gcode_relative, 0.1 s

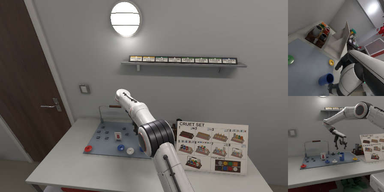R 634 225 147, -14 3 -99, -21 -98 0, 37, tips 22 26 177, 21 107 178, 9 62 105, -14 57 94, -31 55 85. Base. Camera 33 166 784, 87 7 -49, 8 -100 0

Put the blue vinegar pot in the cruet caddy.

G91 G1 X-2.6 Y0.2 Z-3.9 A0.0 B0.1 C-0.2 S36.8
